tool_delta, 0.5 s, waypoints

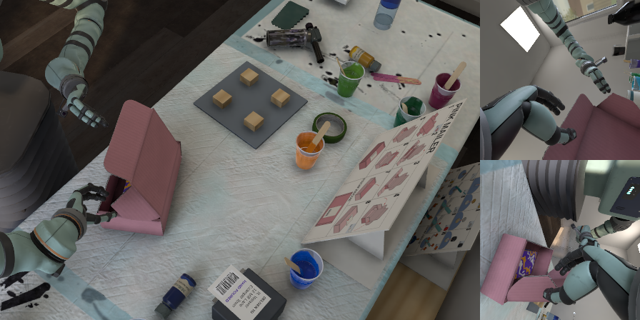R -235 909 503, 64 64 41, -54 0 84, 35, tips 13 15 105, 17 63 106, 4 64 105. L -273 869 691, 78 26 -57, 15 80 58, 36, tips 12 -15 104, 18 -64 105, 4 -64 105. Base. Camera 1089, 4 82 57, 100 -5 0

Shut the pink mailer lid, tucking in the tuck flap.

R500500500500500500501t500499500i500500500m500500500 L476537493503525560501t500499500i500500500m500500500 B500500500
